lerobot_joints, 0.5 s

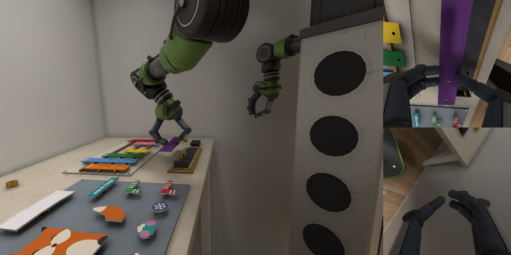R joints 1 -38 124 0 -94 -2, 277 -224 133, 53 0 -85, 85 0 53, 6, tips 0 -13 146, 12 11 147, -12 11 147. L joints -2 -11 93 30 -109 50, 329 159 53, 0 0 -100, -71 -70 0, 27, tips 0 24 129, 12 -20 131, -12 -20 131. Torso joints 841. Base. Camera -231 466 218, 80 -57 -17, -58 -81 -3
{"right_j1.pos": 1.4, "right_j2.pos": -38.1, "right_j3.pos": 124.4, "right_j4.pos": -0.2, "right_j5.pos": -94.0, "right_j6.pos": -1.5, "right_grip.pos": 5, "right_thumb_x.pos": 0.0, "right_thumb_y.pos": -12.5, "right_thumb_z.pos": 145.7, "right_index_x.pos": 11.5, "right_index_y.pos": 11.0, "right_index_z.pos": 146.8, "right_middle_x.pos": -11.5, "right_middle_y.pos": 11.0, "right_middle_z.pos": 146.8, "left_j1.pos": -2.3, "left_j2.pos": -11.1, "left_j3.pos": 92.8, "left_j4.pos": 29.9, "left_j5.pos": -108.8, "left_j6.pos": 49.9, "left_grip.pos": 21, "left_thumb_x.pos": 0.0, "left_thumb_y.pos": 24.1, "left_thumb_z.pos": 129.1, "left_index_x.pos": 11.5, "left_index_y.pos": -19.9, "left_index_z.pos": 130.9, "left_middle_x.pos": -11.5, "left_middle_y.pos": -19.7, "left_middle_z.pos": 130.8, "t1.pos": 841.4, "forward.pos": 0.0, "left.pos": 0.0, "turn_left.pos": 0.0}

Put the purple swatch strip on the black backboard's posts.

{"right_j1.pos": 1.4, "right_j2.pos": -38.1, "right_j3.pos": 124.4, "right_j4.pos": -0.2, "right_j5.pos": -94.0, "right_j6.pos": -1.5, "right_grip.pos": 5, "right_thumb_x.pos": 0.0, "right_thumb_y.pos": -12.8, "right_thumb_z.pos": 145.8, "right_index_x.pos": 11.5, "right_index_y.pos": 10.2, "right_index_z.pos": 145.9, "right_middle_x.pos": -11.5, "right_middle_y.pos": 10.2, "right_middle_z.pos": 145.9, "left_j1.pos": -8.4, "left_j2.pos": -14.7, "left_j3.pos": 94.6, "left_j4.pos": 32.3, "left_j5.pos": -104.5, "left_j6.pos": 53.8, "left_grip.pos": 9, "left_thumb_x.pos": 0.0, "left_thumb_y.pos": 16.0, "left_thumb_z.pos": 125.8, "left_index_x.pos": 11.5, "left_index_y.pos": -14.1, "left_index_z.pos": 128.0, "left_middle_x.pos": -11.5, "left_middle_y.pos": -13.7, "left_middle_z.pos": 128.0, "t1.pos": 841.4, "forward.pos": 0.0, "left.pos": -0.1, "turn_left.pos": 0.0}
